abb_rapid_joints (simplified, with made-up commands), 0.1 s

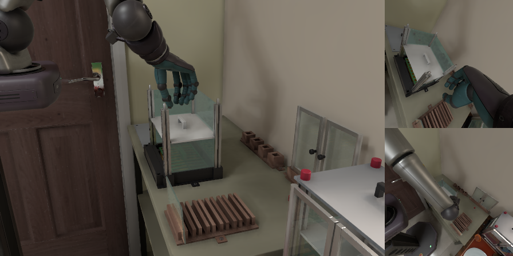R joints 15 33 -34 116 -102 -61 44, 433 -169 280, 8 4 -100, 81 58 9, 15, tips 15 32 124, 21 62 126, 4 62 125, -13 62 121, -28 64 110. Torso joints 838. Base. Camera 245 -941 506, 27 90 -35, 96 -29 -1
MoveAbsJ [14.5,33.3,-34.5,115.6,-102.4,-61.4,44.1], v10, fine, tool0;
g_MoveTo 15.0;
Set_thumb [14.7,32.2,124.1];
Set_index [20.8,61.9,125.9];
Set_middle [4.2,62.3,125.1];
Set_ring [-12.6,62.4,121.2];
Set_little [-27.9,64.4,109.5];
Set_torso [838.1];
Set_base [0.0,0.0,0.0];

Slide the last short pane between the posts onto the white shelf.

MoveAbsJ [21.0,38.2,-36.0,114.4,-95.6,-59.7,44.1], v300, fine, tool0;
g_MoveTo 15.3;
Set_thumb [14.8,31.9,124.1];
Set_index [20.8,61.8,125.9];
Set_middle [3.8,62.7,125.6];
Set_ring [-12.7,62.5,121.2];
Set_little [-27.8,65.1,109.5];
Set_base [0.0,-0.1,0.0];
